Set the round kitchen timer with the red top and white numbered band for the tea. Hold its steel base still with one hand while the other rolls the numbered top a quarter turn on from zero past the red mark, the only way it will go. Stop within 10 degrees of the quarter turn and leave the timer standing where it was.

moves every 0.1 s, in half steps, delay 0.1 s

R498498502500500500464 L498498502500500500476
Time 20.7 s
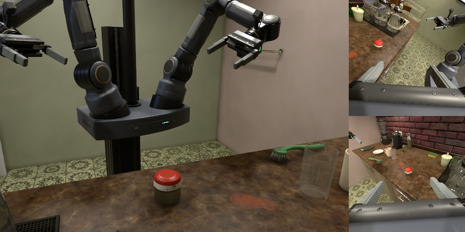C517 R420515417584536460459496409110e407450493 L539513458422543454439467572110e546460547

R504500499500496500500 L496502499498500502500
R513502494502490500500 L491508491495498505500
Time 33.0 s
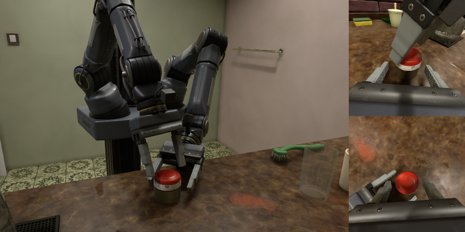C517 R498568379526590466420500440074e457467458 L501580383469534411405499533087e535498483

R460438560e475454568 L521460584
R458450564e464458561 L519462582
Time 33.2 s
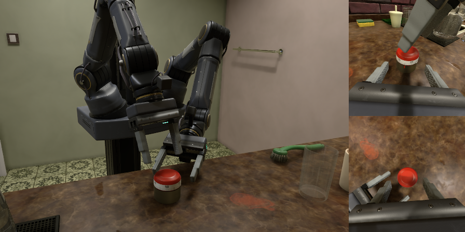C517 R495561384526590466420500440084e454461466 L503576391469534411405499533087e538491488

R463464557e469468553 L513470569
R473478542e483482539 L508478547
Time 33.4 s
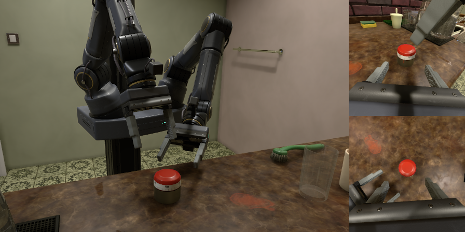C517 R490556391526590466420500440086e450457472 L505573400469534411405500533087e539486493

R485486526e493492525 L506486527
R493494511 L502494514
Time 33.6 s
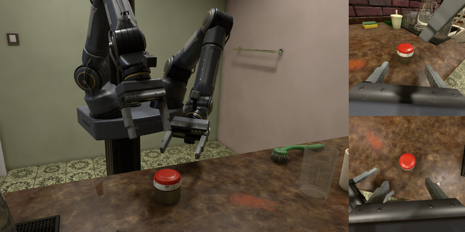C517 R488554395526590466420500440086e449456475 L506571404469534411405499533087e540484495

hold
hold
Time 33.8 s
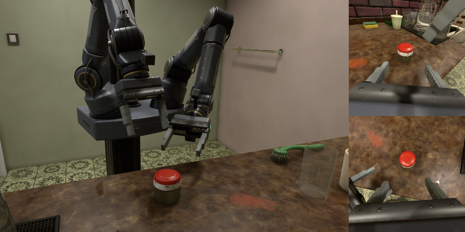C517 R487554395526591466420500440086e448456475 L506570405469534411405499533087e540484495

R498498502
hold
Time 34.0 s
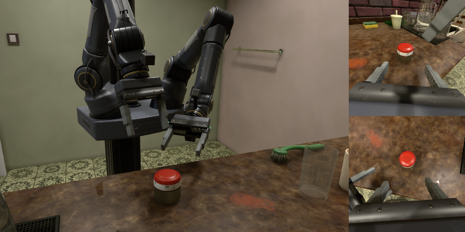C517 R487554395525591466420500440086e448456475 L506570405469534411406499533087e540484495

hold
L498498500
R498498500
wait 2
